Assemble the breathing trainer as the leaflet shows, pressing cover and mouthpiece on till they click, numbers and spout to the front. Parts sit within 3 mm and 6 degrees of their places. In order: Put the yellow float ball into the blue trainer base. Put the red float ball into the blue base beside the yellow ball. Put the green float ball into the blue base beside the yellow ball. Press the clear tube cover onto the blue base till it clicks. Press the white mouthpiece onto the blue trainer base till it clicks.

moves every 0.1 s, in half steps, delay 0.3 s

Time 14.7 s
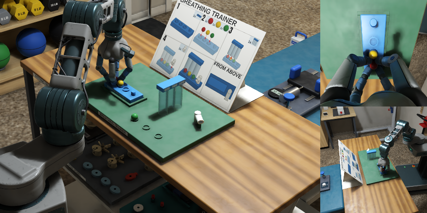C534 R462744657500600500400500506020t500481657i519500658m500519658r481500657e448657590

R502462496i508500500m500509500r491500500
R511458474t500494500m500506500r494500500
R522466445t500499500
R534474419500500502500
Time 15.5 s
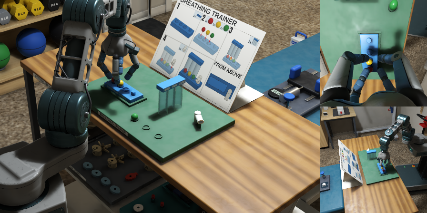C534 R467734644500600501400500506040t500471658i529500658m500529658r471500658e450648579

R541502401
R536506415
R528512431
R517520458
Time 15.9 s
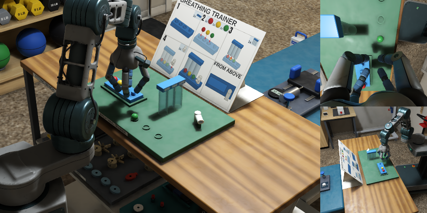C534 R476733621500600501400500506040t500471658i529500658m500529658r471500658e455640560

R507522480
R502516494
hold
hold
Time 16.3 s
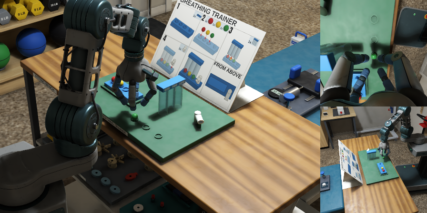C534 R481737609499600501400499506040t500471658i529500658m500529658r471500658e457637550

hold
R502516500t500502499i497500499m500496499r503500499
R502534500t500505498i492500497m500492497r508500497
R500542500500500498500t500502499i498500499m500497499r502500499
R500540500t500503499i495500498m500495498r505500498
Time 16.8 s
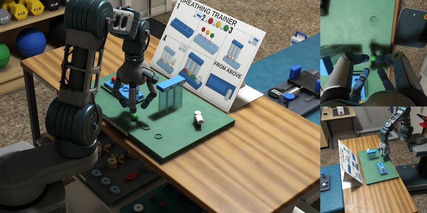C534 R481738608499600500400499506040t500471658i529500658m500529658r471500658e457637550

R500534498t500503500i496500499m500496499r504500499
R500524500
R500512500t500497501i504500502m500504502r496500502
Rt500497501r495500502
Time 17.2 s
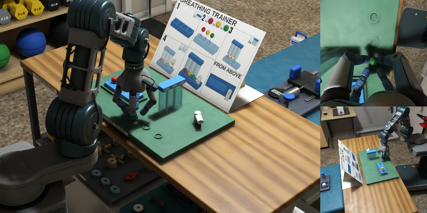C534 R482746608500600500400500506031t500474656i525500656m500524656r475500656e459639554

hold
Ri502500501r498500501
Rt500504501i496500501m500496501r503500501
Ri496500500m500495500
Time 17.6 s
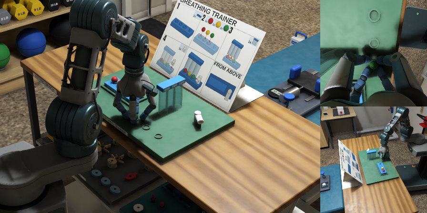C534 R482749608500600500400500506031t500474657i525500657m500524657r475500656e460640556

Rt500505500i495500500m500495500r505500500
Rt500506500i494500500m500495500r505500500
Rt500502499i498500499m500498499r502500499
Rt500505498i494500497m500493497r506500497
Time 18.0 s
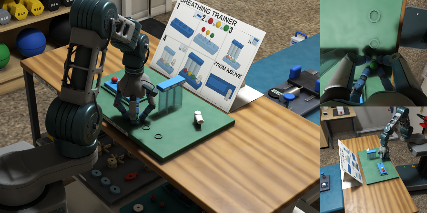C534 R482749608500600500400500506027t500477658i523500658m500523658r476500658e460640555

R500496500i494500497m500493497r506500497
R500476500
R498452504t500503499i496500499m500496498r503500499
R493434524
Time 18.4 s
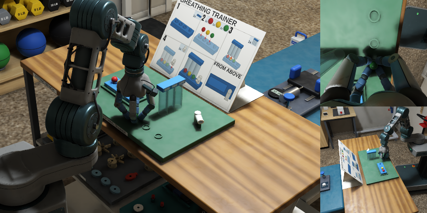C534 R482749608500600500400500506020t500481657i520500657m500519657r480500656e460640555

R487428548m500495498r504500499
R480442579i495500498m500494498
R475460603t500504498i494500497m500493497r506500498
R471480611
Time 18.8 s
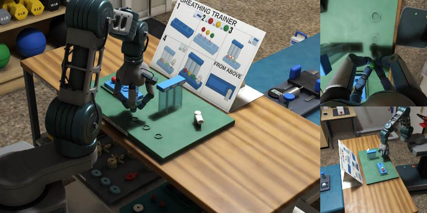C534 R481738612500600500400500506020t500481657i519500657m500519657r480500656e457638553

R473496605
R476516589
R482532571
R489544540
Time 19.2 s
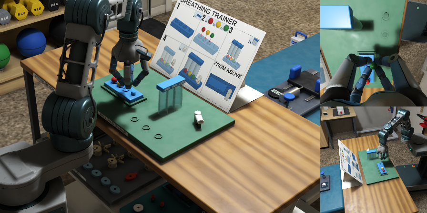C534 R475731633500600500400500506019t500481657i519500657m500519657r481500657e455642565

R496550514
R500542502
R500530500
R500516498t500503499i496500498m500495498r505500498
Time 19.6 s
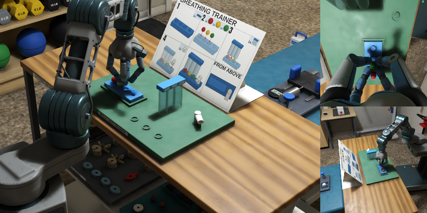C534 R472738645500600499400500506019t500481657i519500657m500519657r481500657e453649579

R500506498t500502499i497500499m500496498r504500498
hold
hold
R500500500500500502500t500501499i498500499m500498499r502500499
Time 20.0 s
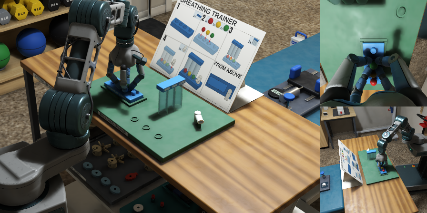C534 R472743645500600500400500506019t500481657i519500657m500519657r481500657e454651580

R500502500t500501500i499500500m500499500r500500501
R502502500t500498500i502500500m500502500r498500500
R500496500t500496500i504500500m500504500r496500500
R500476500t500489500i511500500m500511500r489500500
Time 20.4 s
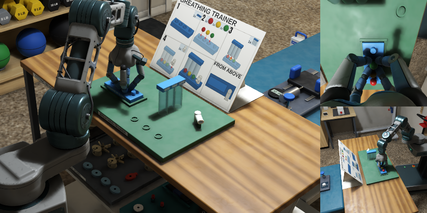C534 R472744645500600500400500506020t500480657i520500657m500520657r481500657e454651580

R502454498t500478500i522500500m500522500r478500500
R508426496t500477500i523500500m500523500r477500500
R516408492
R535406481
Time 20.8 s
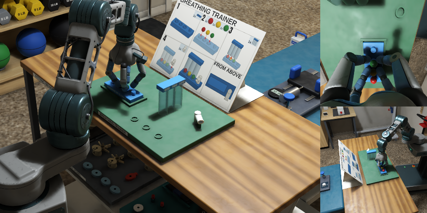C534 R472740645500600500400500506035t500473657i527500657m500527657r474500657e454651580

R555416470
R577434458
R591454451
R599474447
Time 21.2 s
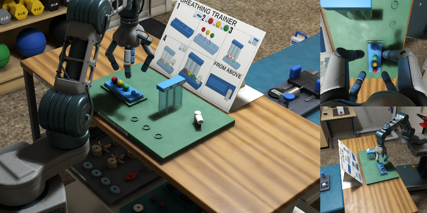C534 R478722642500600500400500506074t500453657i546500657m500546657r454500657e454647575

R601490447
R589502451
R571512462
R545520477
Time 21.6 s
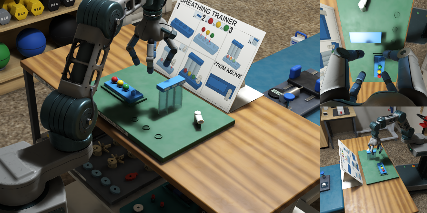C534 R497713631499600500400499506075t500453657i547500657m500547657r453500657e462646568

R522524487
R508518496
hold
hold
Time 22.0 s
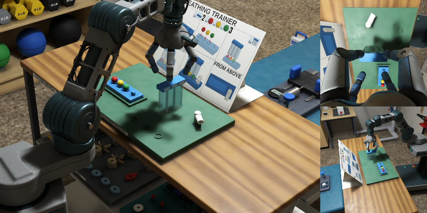C534 R510716624499600500400499506075t500453657i547500657m500547657r453500657e470647565

hold
R498520498t500501500i498500500m500498500r501500500
R498540498500500498500t500504500i493500499m500493499r506500499
R500544500t500500501i499500500m500499500r501500500
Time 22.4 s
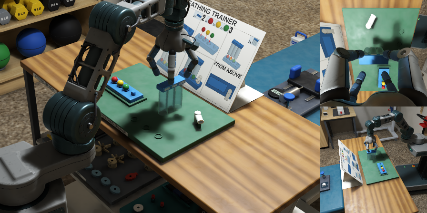C534 R511717624499600500400499506075t500453657i547500657m500547657r453500657e470648565

R500534500t500504499i494500499m500494499r506500499
R500518500t500502501i500500501m500500501r501500501
Rt500503500i496500500m500496500r503500500
Rt500499501i501500501m500501501r499500501
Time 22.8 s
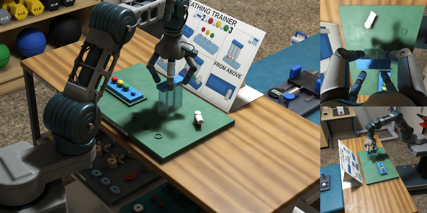C534 R511725624500600500400500506070t500454657i543500657m500543657r456500657e470648565

R500500500t500500499
Rt500506500i495500500m500495500r505500500
Rt500512500i488500500m500488500r512500500
Rt500511500i488500500m500488500r512500500
Rt500511500i489500500m500489500r511500500
Rt500506497i490500496m500490496r509500496
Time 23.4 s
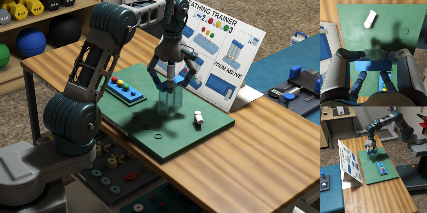C534 R511726624500600500400500506064t500458657i541500658m500541658r458500657e470648565

Rt500513494i478500490m500478490r521500491
R500498500t500519491i470500484m500469484r530500485
R498480500500506500500t500518492m500471485r528500486
R492460504500516500500i472500486
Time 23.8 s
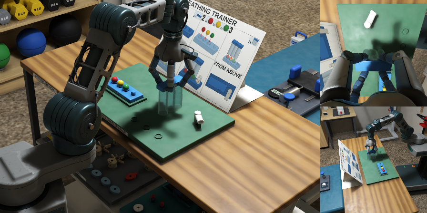C534 R511726624500600500400500506050t500466659i534500659m500535659r465500659e470648565

R470450517500532500500
R451448531500550500500
R439460540500564500500
R435474542500570500500
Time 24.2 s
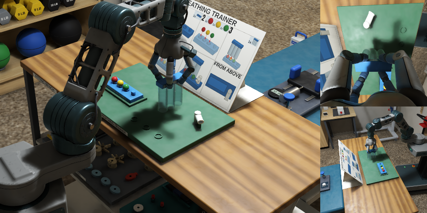C534 R510722624500600500401500512047t500467656i533500657m500533657r467500657e470648565

R435486540500574500500
R435490540500574500500
R435494540500572502500
R435496540500572502500
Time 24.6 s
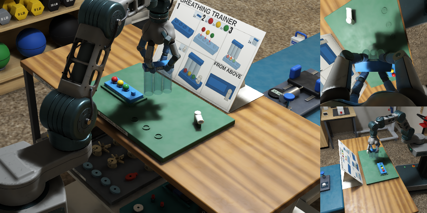C534 R498714632500600500415500553047t500467656i533500657m500533657r467500657e462646569

R433498540500572500500
R431498542500568500500
R437500540500556500500
R449504533500544500500
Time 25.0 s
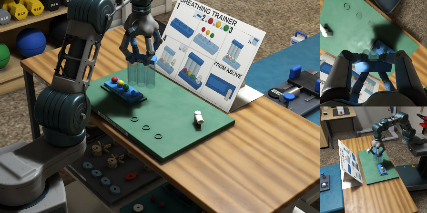C534 R484712641500600500456500590047t500467656i533500657m500533657r467500657e454646575

R461506523500530500500
R472508515502516502500
R488504508502506502500
R498500502500502500500
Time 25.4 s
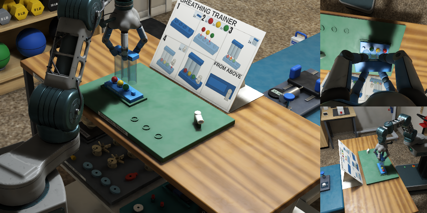C534 R471712649500600500498500600047t500467656i533500657m500533657r467500657e447647581

hold
hold
R500506498502500500500
R498512498
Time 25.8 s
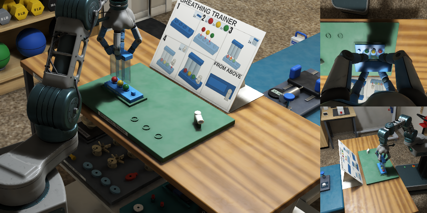C534 R467713651500600500506500600047t500467656i533500657m500533657r467500657e445647582

R498516498
R500518500
R502518500
R500518500
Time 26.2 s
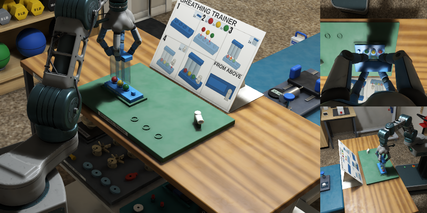C534 R467715651500600501506499600047t500467656i533500657m500533657r467500657e445647582

R500516500
R500514498
R500514498
R500514500
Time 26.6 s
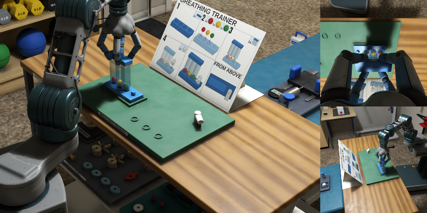C534 R467719651500600501506499600047t500467656i533500657m500533657r467500657e445647582

R500516500
R500520500t500516494i472501486r527501487
R500524500
R502528500
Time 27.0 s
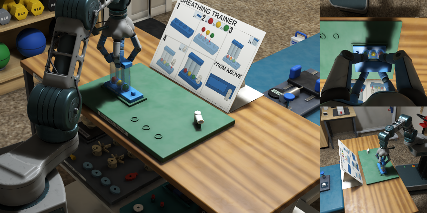C534 R467721651500600501506499600047t500467656i533500657m500533657r467500657e445647582

hold
hold
R500520500
R500512500
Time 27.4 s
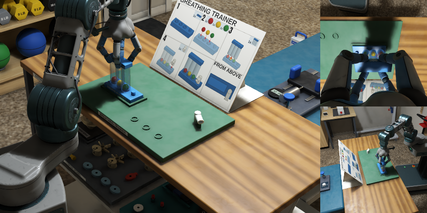C534 R467722651501600502506498600047t500467656i533500656m500533656r467500656e445647582

R500508500
R500504500
R500502500
hold
hold
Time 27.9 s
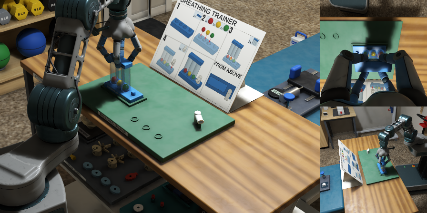C534 R467721651500600501506499600047t500467656i533500656m500533656r467500656e445647582

Rt500509497i486500495m500485495r514500495
Rt500500499i501500500m500499500r501500500
R500502500t500498500i502500500m500502500r498500500
Rt500496500i504500500m500504500r496500500
R500502498t500493501i507500500m500508500r493500500
R500498498t500491501i509500500m500509500r491500500
R500478500t500494501i507500501r493500501
R506458496i503500501m500503501r497500501
R533458477500492500500
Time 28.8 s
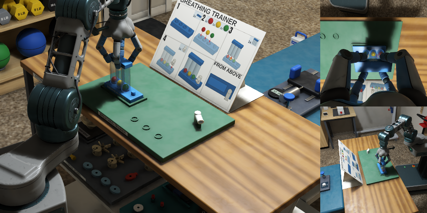C534 R467722651500600501506499600056t500462656i538500657m500538657r462500656e445647582

R565468458500480500500
R588482441500470500500m500499500
R598492433500464500500
R604498429500458500500
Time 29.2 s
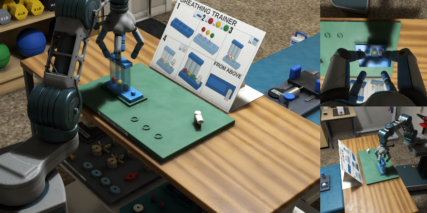C534 R469715649500600501503499600069t500456657i544500658m500544658r456500657e446646580

R606502429498454500500
R606506429498450500500
R604512431500450500500
R604520431500450500500
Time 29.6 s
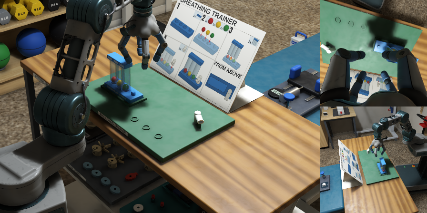C534 R490712635500600501477499597068t500456657i544500658m500544658r456500658e456644571

R600530431500452500500
R594544437500456498500
R584556444500462498500
R561566458498470498500
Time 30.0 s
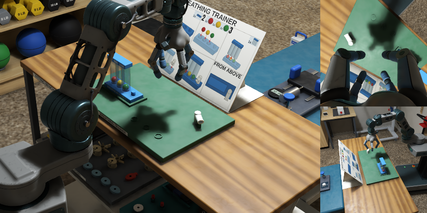C534 R513715620499600501443499582068t500456657i544500658m500544658r456500658e469645563

R539570473500478498500
R518558487500486498500
R506540496500492498500
R500522500
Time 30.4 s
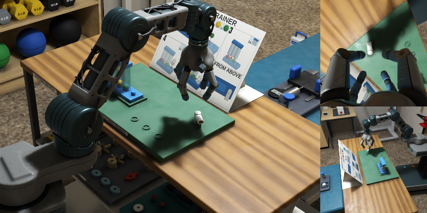C534 R530727608499600500422499562068t500456657i544500658m500543658r456500658e480650559

hold
hold
hold
R500518502t500506500i495500500m500494500r506500500
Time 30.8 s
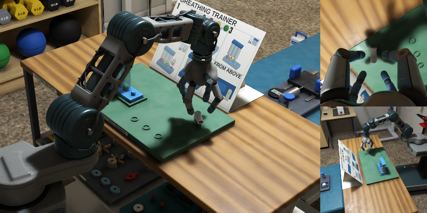C534 R533736607500600500417500556068t500456657i544500658m500543658r456500658e482652559

R500536502t500510500r510500500
R500546502t500505500i495500500m500494500r505500500
R500546500500498500500t500505500i495500500m500494500r505500500
R500536500i495500500r503500500
